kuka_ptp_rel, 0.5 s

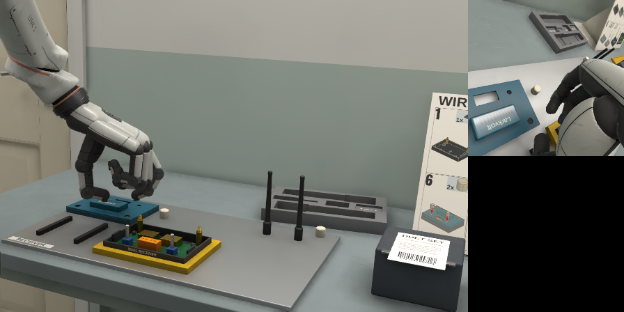R joints -22 20 100 -64 76 82, 632 85 52, -2 -2 -100, 47 -89 1, 21, tips 24 37 154, 24 96 157, 9 62 105, -14 57 93, -30 56 84. Torso joints 371. Base. Camera -298 -369 396, 94 25 -24, 26 -96 4

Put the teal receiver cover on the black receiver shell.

PTP_REL {A1 3.52, A2 -3.81, A3 5.93, A4 9.08, A5 -30.49, A6 -21.54}
GRIP(20.6)
